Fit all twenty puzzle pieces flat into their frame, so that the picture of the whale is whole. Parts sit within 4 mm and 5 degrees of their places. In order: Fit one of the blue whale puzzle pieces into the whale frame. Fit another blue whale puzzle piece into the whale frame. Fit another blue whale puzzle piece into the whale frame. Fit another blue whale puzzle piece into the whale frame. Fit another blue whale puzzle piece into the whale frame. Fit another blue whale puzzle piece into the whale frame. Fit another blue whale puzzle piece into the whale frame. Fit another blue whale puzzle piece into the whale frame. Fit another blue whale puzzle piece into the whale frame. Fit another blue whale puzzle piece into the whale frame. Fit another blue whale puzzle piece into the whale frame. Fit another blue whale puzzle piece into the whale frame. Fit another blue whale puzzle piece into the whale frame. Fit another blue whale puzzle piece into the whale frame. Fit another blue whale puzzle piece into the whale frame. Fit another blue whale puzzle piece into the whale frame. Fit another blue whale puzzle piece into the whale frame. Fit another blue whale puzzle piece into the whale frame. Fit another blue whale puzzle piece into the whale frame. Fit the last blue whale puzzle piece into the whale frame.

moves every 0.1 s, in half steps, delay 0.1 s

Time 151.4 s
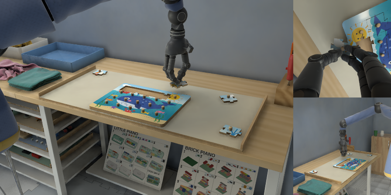C526 R529623556500600500421500439000t500489677i515515679m485508677e532493455

R473496480498420501500e507504489
R474498478500420500500e506500487
R474496478500420500500
R475496479500420500500e506500487
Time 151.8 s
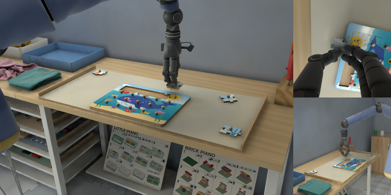C526 R524623552500600500470500405000t500489677i515515679m485508677e533491453

R475496479500420500500e508510488
R474502478498420501500
R475500479500420500500e507504489
R473500480501420502500e511514485
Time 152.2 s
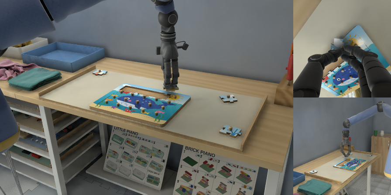C526 R520623547500600500523500403000t500489677i515515679m485508677e534489450

R474502478499420503500e505506492
R476502481500426500500
R478504482500434500500
R484508487500450500500e505510496
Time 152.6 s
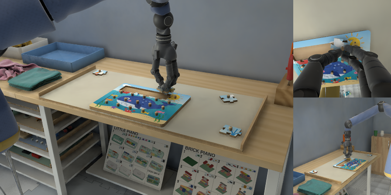C526 R514624543500600500578500437000t500489677i515515679m485508677e535489447

R488508492500468500500e514534492
R494506496500484500500
hold
hold
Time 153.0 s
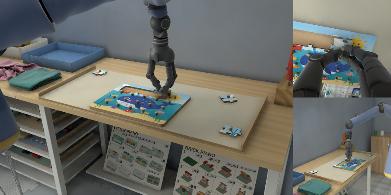C526 R512626541500600500592500461000t500489677i515515679m485508677e536492446

hold
R498498501t500503499i500493497
R496502501500504500500
R497506503500506500500m500501500
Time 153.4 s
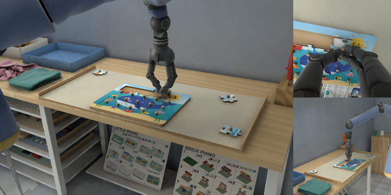C526 R512626541500600500592500461000t500489677i515515679m485508677e536492446

R497508503500506500500t500503499i500494498
R496508501500504500500
R496508501
R496506501
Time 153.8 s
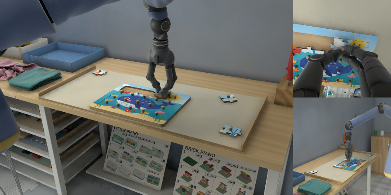C526 R512628541500600500590500457000t500489677i515514679m485509677e536493447

R497506499
R497504499
R497504499
R497508499
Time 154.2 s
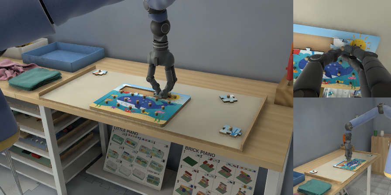C526 R511630542500600500590500457000t500489677i515514679m485509677e536494448

R497512499
R498498501500500500500
Rt500504498
hold
